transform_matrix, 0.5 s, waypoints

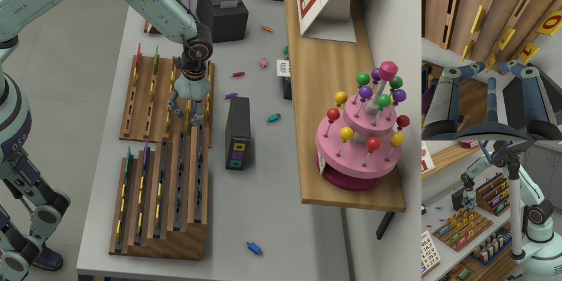R 481 194 909, 0 0 -100, 96 28 0, 30, tips 0 -23 147, 20 11 146, -20 12 146. Base. Camera 804 -989 2132, -14 67 -73, 94 32 11
matrix: -0.283 0.959 0.004 0.481 0.959 0.283 0.005 0.194 0.003 0.005 -1.000 0.909; gripper: 0.030; thumb: 0.000 -0.023 0.147; index: 0.020 0.011 0.146; middle: -0.020 0.012 0.146
base: 0.000 0.000 0.000

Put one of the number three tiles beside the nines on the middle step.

matrix: -0.284 0.959 0.004 0.480 0.959 0.284 0.005 0.194 0.004 0.005 -1.000 0.887; gripper: 0.017; thumb: 0.000 -0.015 0.147; index: 0.014 0.007 0.147; middle: -0.013 0.007 0.147
